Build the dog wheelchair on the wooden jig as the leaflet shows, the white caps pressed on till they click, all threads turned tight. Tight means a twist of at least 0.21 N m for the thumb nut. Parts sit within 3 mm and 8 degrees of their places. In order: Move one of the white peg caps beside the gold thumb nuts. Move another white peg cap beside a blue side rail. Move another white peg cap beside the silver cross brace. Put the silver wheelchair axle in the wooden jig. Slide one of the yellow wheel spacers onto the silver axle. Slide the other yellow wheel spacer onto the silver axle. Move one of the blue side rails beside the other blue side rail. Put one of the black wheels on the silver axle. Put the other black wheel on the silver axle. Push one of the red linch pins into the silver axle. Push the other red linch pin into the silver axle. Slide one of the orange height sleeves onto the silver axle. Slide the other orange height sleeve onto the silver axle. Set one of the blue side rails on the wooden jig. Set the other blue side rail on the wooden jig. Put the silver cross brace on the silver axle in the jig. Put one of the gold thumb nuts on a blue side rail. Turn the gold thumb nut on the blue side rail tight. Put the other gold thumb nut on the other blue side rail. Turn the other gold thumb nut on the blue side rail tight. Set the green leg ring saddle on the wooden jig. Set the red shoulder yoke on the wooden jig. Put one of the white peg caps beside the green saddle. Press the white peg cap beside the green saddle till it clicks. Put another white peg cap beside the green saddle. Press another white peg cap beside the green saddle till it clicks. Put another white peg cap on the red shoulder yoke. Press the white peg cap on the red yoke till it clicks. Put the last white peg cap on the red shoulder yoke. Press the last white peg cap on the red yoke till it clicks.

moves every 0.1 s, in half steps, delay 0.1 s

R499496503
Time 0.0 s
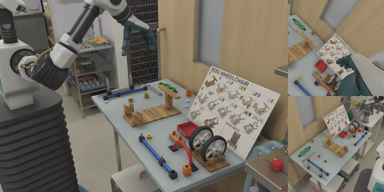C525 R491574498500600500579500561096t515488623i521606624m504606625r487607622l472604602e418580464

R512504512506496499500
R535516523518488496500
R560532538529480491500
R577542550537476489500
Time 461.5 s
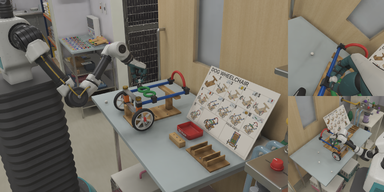C525 R487642594502600501590497544008t515535624i524559625m506558626r490543556l478542551e413639541

R497506504
R496514502
R498516501
R498514501
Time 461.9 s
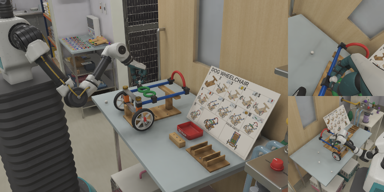C525 R487645595503600499590498544008t515535624i524559625m506558626r490543556l478542551e412641543

R498510501
R498508501
R498504501
hold
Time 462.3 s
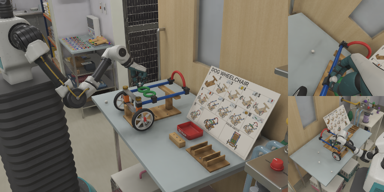C525 R487647595503600499590498544008t515535624i524559625m506558626r490543556l478542551e411641542

hold
hold
Rt501505499i499497500m500497499
Rt499500500i500500501m500500501
Rt500498500i500502500m500502500
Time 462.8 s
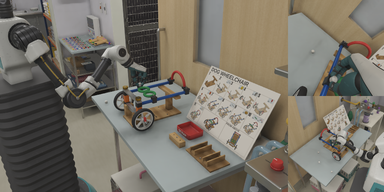C525 R487647595503600499590498544009t515535625i524559625m506558626r490543556l478542551e411641542

Rt500496500i500504500m500504500
Rt500494499i500506499m500507499r500499502l500499501
Rt500495500i500507500r500496504l501497503
R496496502t500497500i500502500r500499505l500499504
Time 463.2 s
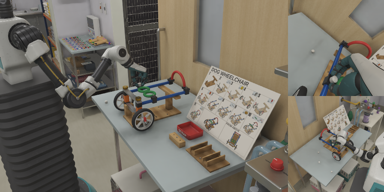C525 R487648595503600499590498544019t515530624i524564625m506564626r490543557l478541551e410641542

Rm500501500r500499503l500499503
R496486502m500499500r500501505l501499506
R498468501
R498462501t500506500i500495500m500495500r500499505
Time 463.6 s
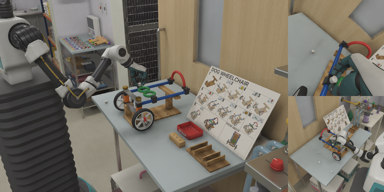C525 R487645595503600499590498544022t515528625i524565625m506565625r490541563l479539558e411641542

R499474503m500495500
Ri500495500m500494500
Rt500505500i500495500m500494500
Rt500505500i500495500m500494500
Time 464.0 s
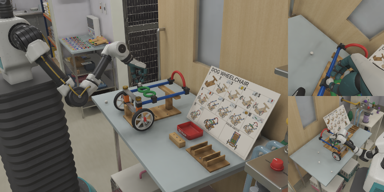C525 R487642595503600499590498544011t515534625i524560625m506559626r490540566l479539559e413640543

Rt500505500i500495500m500494500
Rt500505500i500495500m500494500
Rt500505500i500495500
R496502502t500505498i499497499m500497498
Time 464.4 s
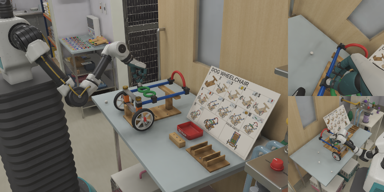C525 R487643595503600499590498544000t515540625i524554626m506552626r490540566l479539559e413640543

R496510502t502518493i498491496m499491495r500501498l500501499
R498518501t504531484i496485493m498485491r500500497l500500497
R497520499t503523489i497489495m499489494l501500497
R497526499t502521491i498490496m499491496r500500497l501500497
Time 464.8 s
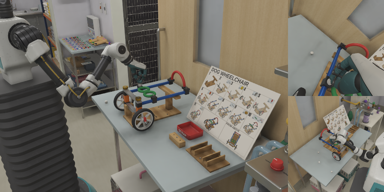C525 R487644595504600500590497544000t516544623i522552625m507548623r490540563l479539557e412640543

R499534498t501515494i499492497m499494498r500500497l501501498
R499538498t500509497i500495498m499497499l500501498
R502540499t500504499i499497499m500499500r499501499
R502542499l500500501
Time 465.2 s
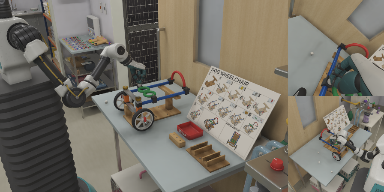C525 R487644595505600501590495544000t516545623i524552625m506548623r490540561l479540555e411641542

Rr500501501
Rr500500502l500500502
hold
R502534499
R502522499
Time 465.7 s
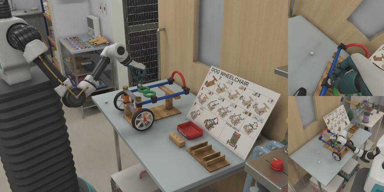C525 R487644595505600500590495544000t516544623i523552625m506548623r490541563l479540556e412641543

R502508499
R502496499
R499492498
R496492500
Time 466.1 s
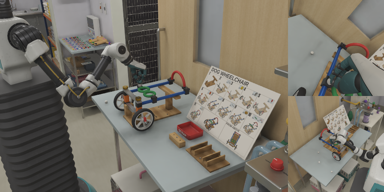C525 R487644595503600500590498544000t517543624i523552625m506548624r490541563l479540557e412640543

Rt500507498
Rt500508497i499495498m499497499
Rt500509496m499497498r500500499
Rt500510496i499494498m499496498l500500499
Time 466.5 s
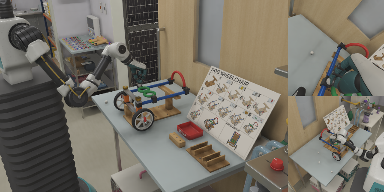C525 R487643595503600499590498544000t516544624i523552625m506549625r490541563l479540557e412640543

Rt501511496
Rt501512496i498493498m500495498
R501498502t500504499i499497499m501499500r500500497l501501498
Rt500502499i499498499m501500500l501501498
Rt499501499i500498499m500501500r500501498
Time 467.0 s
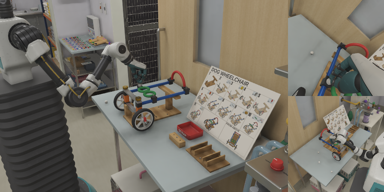C525 R488643595503600499590498544000t516544624i524552626m506549625r490541561l479540555e412640543

R496496502t499502499r500501500l500500501
Rm499500500
Rr500500501
Rt499498500i500502500m500504501r500500502
Rt499489501i501510501m501512501r500498503l500500502
Rt499484500i500514500m501515500r500498504
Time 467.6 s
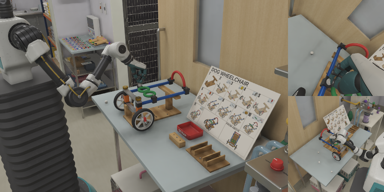C525 R488643595503600499590498544000t516543624i524552625m505550625r490541561l478541555e413640543

Rt500486500i500513500m501514500
Ri499508499m500508500r500500502l500500502
Rr500501502
hold
